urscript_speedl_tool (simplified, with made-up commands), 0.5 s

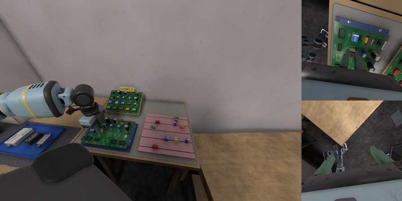R 424 254 -94, 0 100 0, 85 0 -53, 110. L -264 424 332, -1 100 0, 14 0 99, 15. Base. Head 32 36. Camera 472, 0 59 81, 100 0 0

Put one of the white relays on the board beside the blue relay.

right: speedl(in_tool([0.000, 0.000, 0.000, 0.00, 0.00, 0.00]), a=5)
right: rq_move(0)
left: speedl(in_tool([0.000, 0.000, 0.017, 0.00, 0.00, 0.00]), a=5)
left: rq_move(237)
set_base([0.000, 0.000, 0.000])
set_head([0.00, 0.00])
